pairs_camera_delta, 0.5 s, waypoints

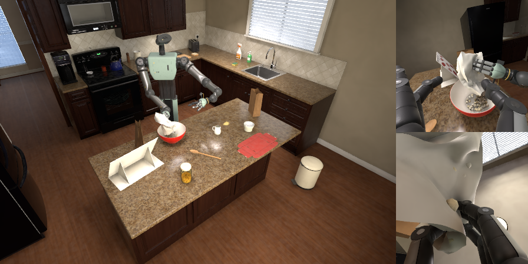R -314 -132 2116, 6 29 -96, 84 -53 -11, 0, tips 0 -16 141, 23 -10 141, 0 2 147, -23 -8 143. L -59 -239 2111, -88 35 -32, -43 -30 85, 72, tips 0 46 145, 23 -101 131, 0 -44 147, -23 -102 129. Base. Camera 2303, 0 -81 -59

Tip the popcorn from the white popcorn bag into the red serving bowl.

R: position x=+0 y=+0 z=+0 grip=-1 thumb thumb_x=+0 thumb_y=+15 thumb_z=-7 index index_x=+0 index_y=-4 index_z=-2 middle middle_x=+0 middle_y=-16 middle_z=-9 ring ring_x=+0 ring_y=-5 ring_z=-3 | L: position x=+0 y=+0 z=+0 grip=+1 thumb thumb_x=+0 thumb_y=+0 thumb_z=+0 index index_x=+0 index_y=-2 index_z=-2 middle middle_x=+0 middle_y=+0 middle_z=+0 | base forward=+0 left=+0 turn_left=+0.0
